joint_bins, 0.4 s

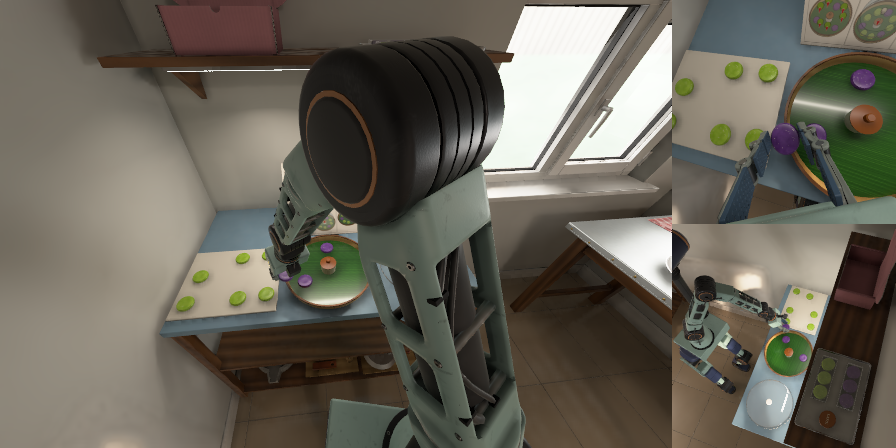R joints -48 23 -5 122 2 10 4, 410 349 99, 32 27 -91, 62 -78 -1, 47. Torso joints 369. Camera 3 144 673, 74 8 -66, 11 -99 0

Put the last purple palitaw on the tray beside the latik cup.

170 115 133 149 133 120 114 86 128
